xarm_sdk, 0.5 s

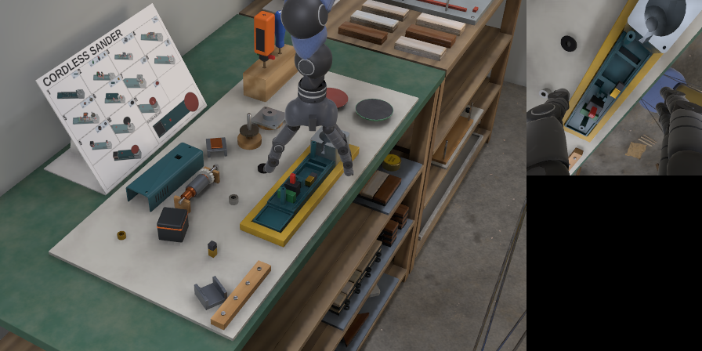R 601 -173 92, -1 3 -100, -98 -21 0, 152, tips 0 -89 178, 15 88 179, -15 87 180. Base. Camera 438 1167 1158, 15 -76 -63, -98 -19 0
arm.set_servo_cartesian([601.0, -172.9, 91.6, -179.9, 1.7, -78.1])
arm.set_gripper_position(850)
arm.move_thumb(0.0, -88.8, 178.0)
arm.move_index(15.2, 87.9, 179.3)
arm.move_middle(-15.2, 87.0, 179.7)
base.move(0.0, 0.0, 0.0)

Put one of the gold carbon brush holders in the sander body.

arm.set_servo_cartesian([600.9, -172.3, 103.7, -181.1, -0.7, -91.1])
arm.set_gripper_position(752)
arm.move_thumb(0.0, -78.5, 176.8)
arm.move_index(15.2, 77.7, 178.6)
arm.move_middle(-15.2, 78.3, 178.4)
